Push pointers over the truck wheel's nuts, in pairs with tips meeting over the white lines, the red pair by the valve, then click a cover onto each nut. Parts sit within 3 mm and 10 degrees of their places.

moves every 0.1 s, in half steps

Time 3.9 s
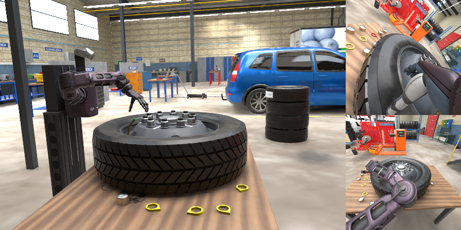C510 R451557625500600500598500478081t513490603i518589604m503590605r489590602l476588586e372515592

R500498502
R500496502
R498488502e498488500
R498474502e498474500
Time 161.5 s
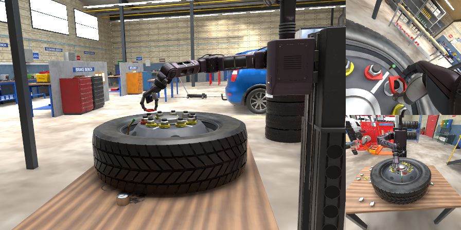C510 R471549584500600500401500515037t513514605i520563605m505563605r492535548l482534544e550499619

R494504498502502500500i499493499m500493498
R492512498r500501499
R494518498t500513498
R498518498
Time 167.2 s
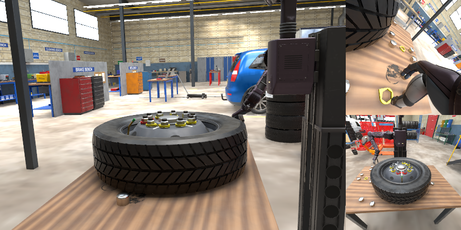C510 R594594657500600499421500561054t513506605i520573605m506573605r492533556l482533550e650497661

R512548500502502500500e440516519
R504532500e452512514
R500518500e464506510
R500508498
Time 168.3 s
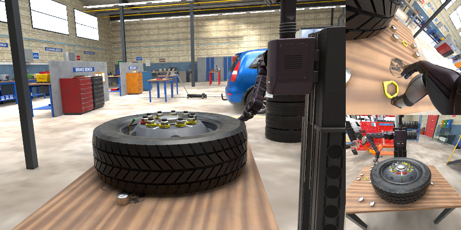C510 R596602658500600500421500562054t513506605i520573605m506573605r492533556l482533550e639499664

R496500498
hold
hold
hold
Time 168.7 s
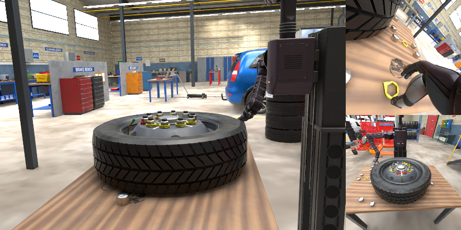C510 R595602658500600500421500562054t513506605i520573605m506573605r492533556l482533550e638499664

R498512502
R498524504498498500500
R498536504
R500538502e452526502
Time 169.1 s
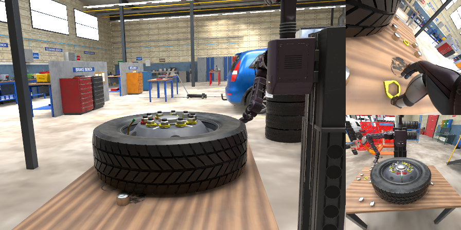C510 R595606659500600499421500561054t513506605i520573605m506573605r492533556l482533550e633502665

R498536500e460528500
R500530498t500506500i500494500m500494500e474526498
R500520498t500512500i500488500m500488500e484520498
R500512498i500488500m500488500e490514498
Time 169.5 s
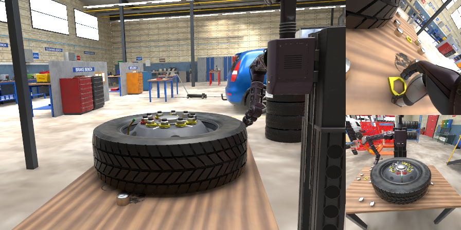C510 R595613659500600499421501561044t513511605i520567606m506567605r492533556l482533550e627507665

Rt500511500i500489500m500489500e496504500
Rt500502500i500499500m499500500
Rt501507499i500498499m499499499r500500498l500500498
Rt501509498l501500498
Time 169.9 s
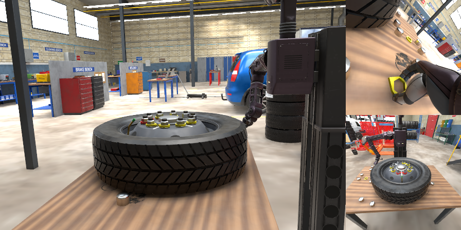C510 R595613659500600499421500561038t512513605i520563606m505564605r492533555l482533549e626507665

Rt501510498i499495499m500495499r500500497
Rl501500498
Rr500500497
R500496498
R500484498r500500498l500500498
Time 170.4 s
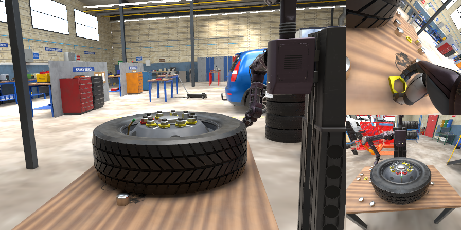C510 R595613659500600499421500561037t513514604i520563605m505563605r492533551l483533547e627507665

R498466498
R498450498r500501498
R490434496500496500500
R478420492500492500500l500501499
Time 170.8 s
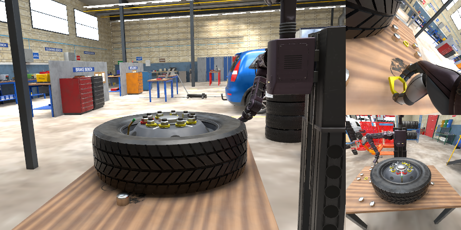C510 R594602658500600499420501560037t513514604i520563605m505563605r492534550l482533545e635500665

R464414488500486500500
R456418484500482502500
R450420482500478502500t500509499r500501499l500501499e514450492
R448422481500478500500
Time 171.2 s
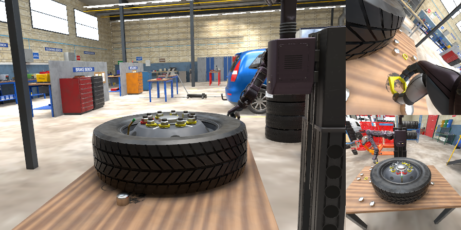C510 R586585655500600500413500549037t513514604i520563605m505563605r492535549l482534544e644490663

R446426479498478500500
R440424481498476502500
R442428479500476502500
R440428475500476502500
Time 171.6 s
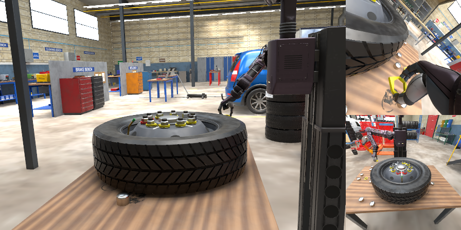C510 R574570651500600499406500534037t512513604i520563605m505563605r492535548l482535544e644483662

R438432469500476500500
R436436465500474500500
R436442459498474500500
R436446453498476502500
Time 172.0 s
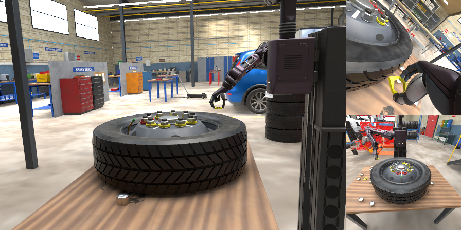C510 R561558644500600498401500517037t512513604i520563605m505563605r492535548l482535544e640481663

R437454447500476502500
R435460441500476500500
R435470435500478500500
R437478431500480500500
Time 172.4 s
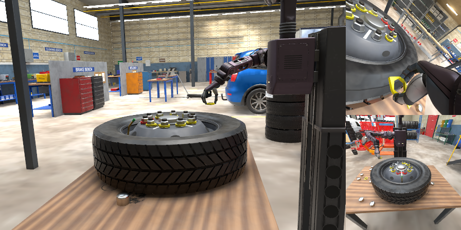C510 R549550632500600498400500501037t512513604i520563605m505563605r492535548l482535544e631491665

R439484425502478502500
R439486425502478502500e414588493
R439488427500478500500e410574485
R437488425500478500500e404564477
